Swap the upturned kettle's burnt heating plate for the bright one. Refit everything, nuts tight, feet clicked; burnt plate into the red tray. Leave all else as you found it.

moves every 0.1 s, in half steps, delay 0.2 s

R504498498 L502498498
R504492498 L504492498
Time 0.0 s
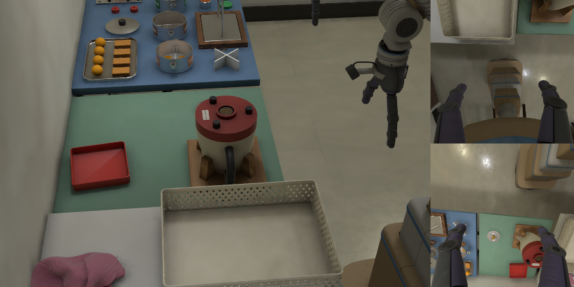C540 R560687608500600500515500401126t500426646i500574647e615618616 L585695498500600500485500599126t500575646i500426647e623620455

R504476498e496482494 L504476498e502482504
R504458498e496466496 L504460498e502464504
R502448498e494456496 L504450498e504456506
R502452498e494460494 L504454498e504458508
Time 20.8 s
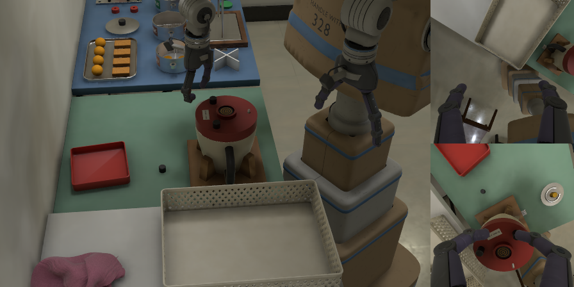C540 R488721557498600500543501590040t500471630i500528631e479631607 L563681479500600500437500578126t500575646i500426647e618603469

hold
R502498502500500498500
hold
hold
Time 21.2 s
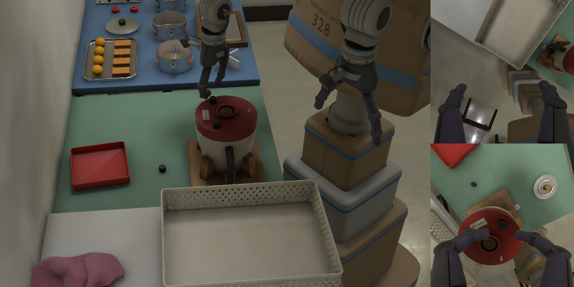C540 R498722562499600500544500590040t500471630i500528631e479630607 L563681479500600500437500578126t500575646i500426647e618603469

hold
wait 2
R504518500t500506500i500495500
R504536500
R502538500i500495500
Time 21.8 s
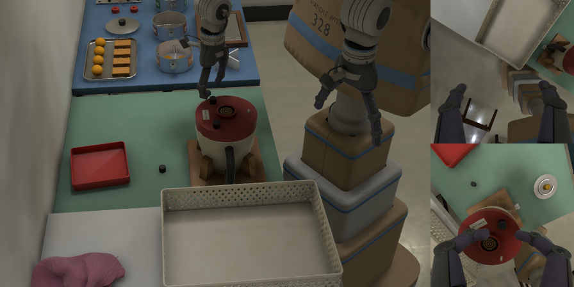C540 R497722562500600500544500590040t500471630i500528631e479631607 L563681479500600500438500578126t500575646i500426647e618603469

R500532502t500502500i500495500
R500520502t500501500i500495500
R502512502t500502500i500495500
Rt500503500i500495500
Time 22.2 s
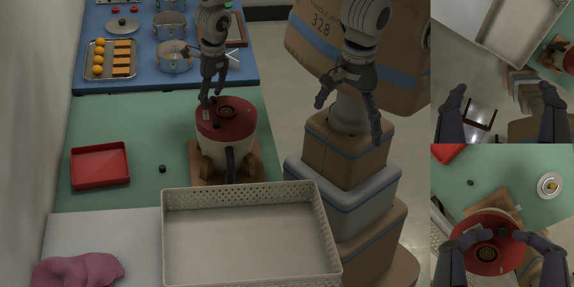C540 R498730562500600500544500590029t500477630i500523631e478636605 L563681479500600500438500578126t500575646i500426647e618603469

Rt500504500i500495500
R502498500i500495500
Rt500503500i500495500
Rt500503500i500500499
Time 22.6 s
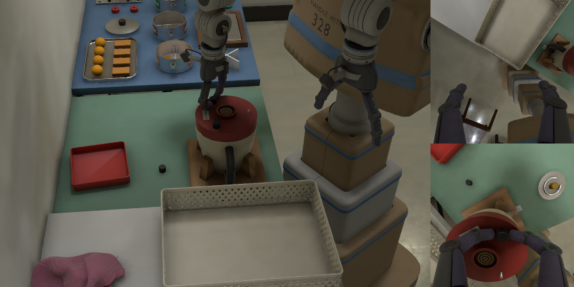C540 R498732562500600500544500590020t500480630i500517631e477637605 L563681479500600500438500578126t500575646i500426647e618603469

Rt500504500
Rt500503498i500493497
R502498502t500511492i500478487
Rt500518487i500468476
Rt500520485i500467473
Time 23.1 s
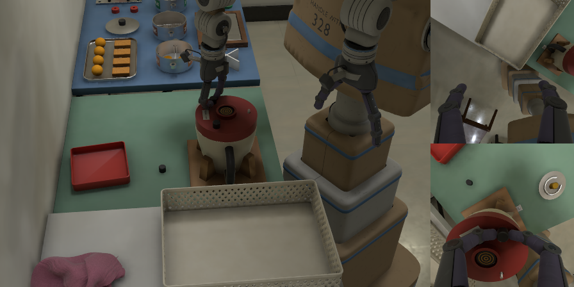C540 R498732562500600500544500590016t500484630i500517631e477638605 L563681479500600500438500578126t500575646i500426647e618603469

R502490500t500521485i500466473
R502484500
R500478500t500521484i500466471
R502478502
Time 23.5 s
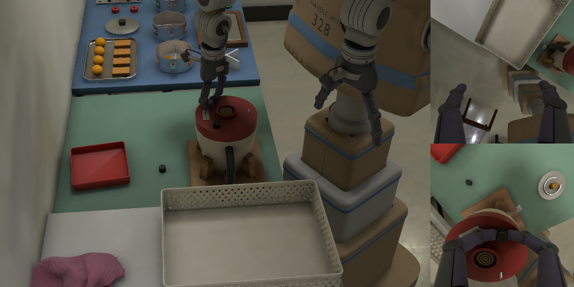C540 R498732562500600500544500590013t500485630i500514631e477637605 L563681479500600500438500578126t500575646i500426647e618603469

R502482502
R502482502
hold
hold
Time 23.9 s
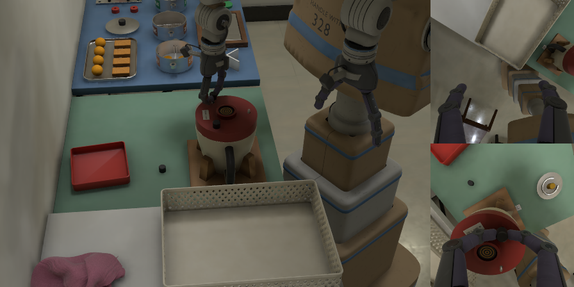C540 R498728562500600500544500590013t500485630i500514631e478635606 L563681479500600500438500578126t500575646i500426647e618603469

hold
R500474506t500519486i500470475
R493454516500498500500t500515490i500474481
R482466545500482500500t500512492i500478485
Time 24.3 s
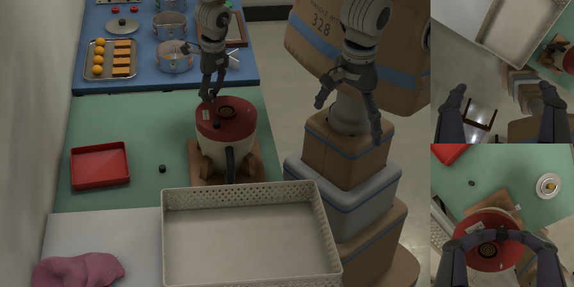C540 R498727562500600500544500590013t500485630i500514631e478634606 L563681479500600500438500578126t500575646i500426647e618603469

R468490572500466498500t500511493i500480487e490494580
R464518582500458498500t500509494i500482489
R466544574500456500500t500509495i500483490
R473566563502458502500t500508495i500485490
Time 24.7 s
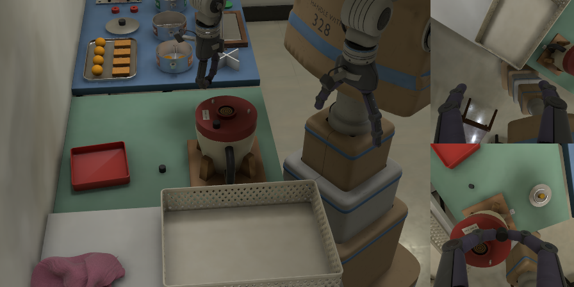C540 R493721571500600500532500595013t500484630i500514631e477631618 L563681479500600500438500578126t500575646i500426647e618603469

R477578553502460502500i500485491
R480580547500460500500t500508496i500486492
R480582547500460500500t500508496i500487492
R482580547500462502500e496564534
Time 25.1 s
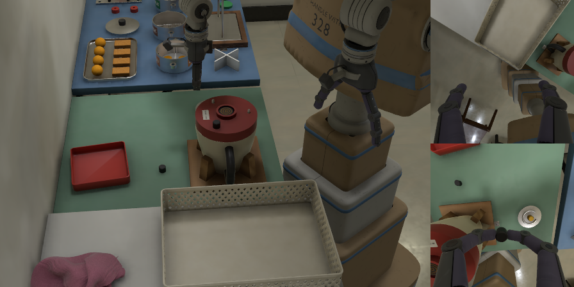C540 R487735585500600500501500600013t500484630i500513631e474640630 L563681479500600500437500578126t500575646i500426647e618603469

R482582545498462502500t500507496e500570538
R486586537498468502500e505568528
R491586526500478502500i500487493
R495580514500488500500i500488493
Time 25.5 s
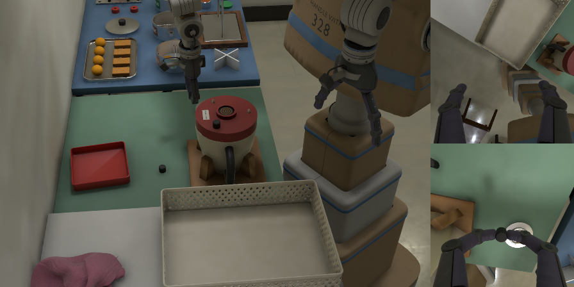C540 R482754595501600500472500596013t500483630i500513631e473654639 L563681479500600500437500578126t500575646i500426647e618603470

R500568502
R504550498498500502500
R504532500
R502514500
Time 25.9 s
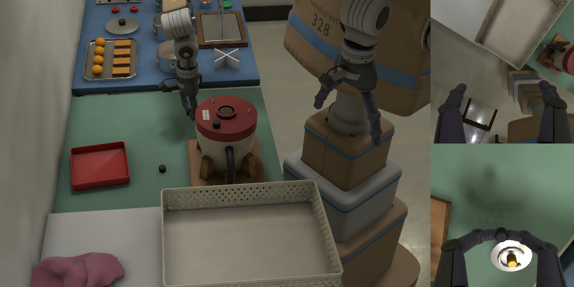C540 R480770599501600501462499592013t500483630i500513631e473666638 L563681479500600500438500578126t500575646i500426647e618603469

hold
hold
hold
hold
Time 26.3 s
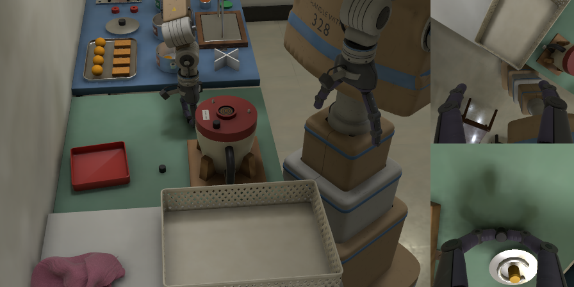C540 R480777599500600500462500592013t500483630i500513630e473669637 L563681479500600500438500578126t500575646i500426647e618603470

R502496498
hold
R502496498
hold
hold
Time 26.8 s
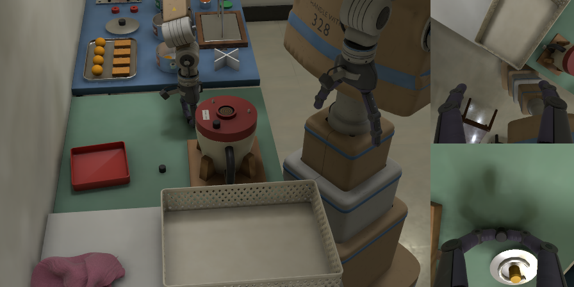C540 R480777598500600500462500592013t500483630i500513630e473669637 L563681479500600500438500578126t500575646i500426647e618603469

hold
R502496500t500504498i500494497
R502494500t500499500i500499500
Rt500498500i500502500
R502494500t500496500i500504500
R502494500t500490500i500512500
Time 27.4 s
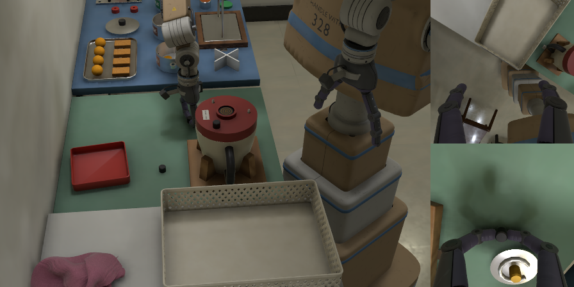C540 R480776598500600500462500592014t500483630i500514631e473668637 L563681479500600500438500578126t500575646i500426647e618603469

R502490500t500487500i500515499
R502470500t500493500i500511500
R502446500i500505500
R504422498
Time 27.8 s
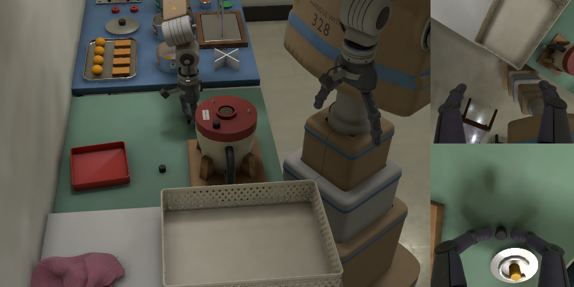C540 R480775598500600500462500592034t500473630i500523631e473668638 L563681479500600500438500578126t500575646i500426647e618603469

R507408490t500501500
R509402476502496500500
R514404463502492500500
R516406455502492498500
